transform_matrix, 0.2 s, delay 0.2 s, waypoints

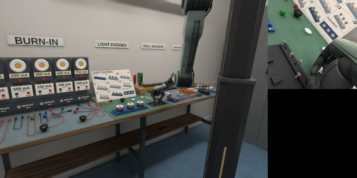R 379 -414 816, 11 0 -99, 99 1 11, 0, tips 23 45 129, 25 67 131, 8 52 80, -13 49 71. Base. Camera -24 826 1233, 44 -86 -24, -89 -46 2
matrix: -0.011 0.994 0.105 0.379 1.000 0.011 0.002 -0.414 0.000 0.105 -0.994 0.816; gripper: 0.000; thumb: 0.023 0.045 0.129; index: 0.025 0.067 0.131; middle: 0.008 0.052 0.080; ring: -0.013 0.049 0.071
base: 0.000 0.000 0.000

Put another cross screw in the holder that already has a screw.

matrix: -0.011 0.994 0.111 0.381 1.000 0.012 -0.005 -0.407 -0.006 0.111 -0.994 0.840; thumb: 0.023 0.049 0.127; index: 0.026 0.063 0.128; middle: 0.008 0.053 0.079; ring: -0.013 0.051 0.070
base: 0.000 0.000 -0.001
